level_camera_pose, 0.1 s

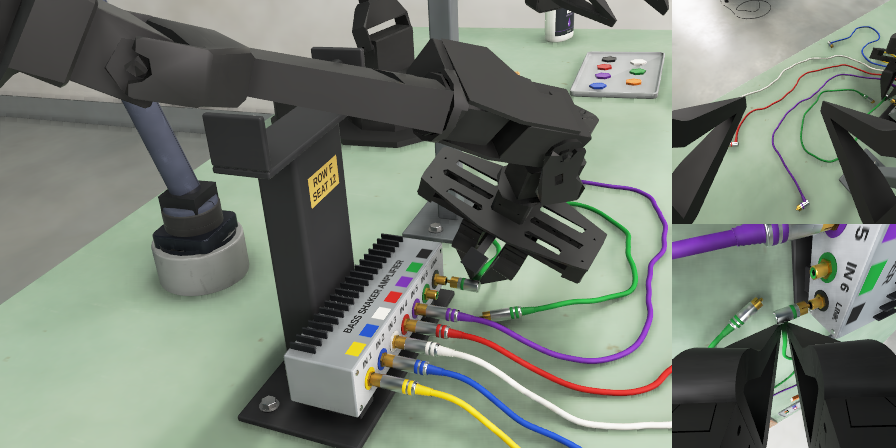R 94 376 605, -16 85 50, -80 -41 44, 6. L 294 214 830, 30 61 -74, -93 0 -38, 66. Camera 428, -5 46 89, 99 10 0
R524594401484585550420459544006 L574553458530561426407500462066

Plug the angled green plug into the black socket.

R523594402483585549420459544001 L574553458530561426407499462066
